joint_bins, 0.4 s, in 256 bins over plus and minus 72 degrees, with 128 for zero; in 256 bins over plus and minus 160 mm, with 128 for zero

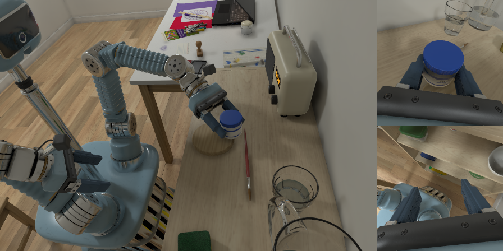R joints 32 -42 16 103 26 91 129, 258 -213 961, 47 41 -78, 58 -81 -7, 74. L joints 98 -19 115 92 49 30 124, 566 -43 959, 68 -63 -38, -68 -73 0, 54. Torso joints 250. Camera 600 -496 1439, -22 67 -71, 98 17 -14

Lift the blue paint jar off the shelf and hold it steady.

130 135 149 120 117 134 126 201 96 160 121 146 95 128 138 122 128
